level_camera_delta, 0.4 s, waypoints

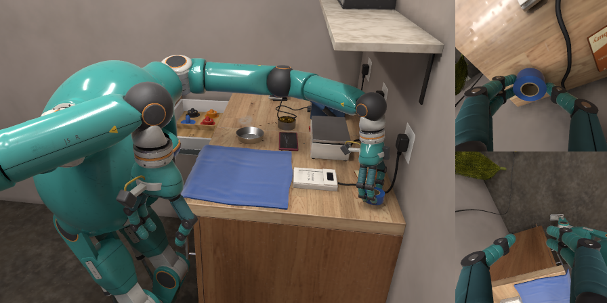R -117 439 519, 0 100 -1, -90 0 43, 50, tips 0 -34 145, 12 33 146, -12 33 146. L 382 581 844, 15 98 -14, 66 1 75, 43, tips 0 30 145, 12 -30 147, -12 -30 147. Base. Camera 757, -1 47 88, 100 1 0

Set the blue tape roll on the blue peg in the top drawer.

R500500500500500500501t500500500i500500500m500500500 L429453575499555500486t500487496i500511497m500512497
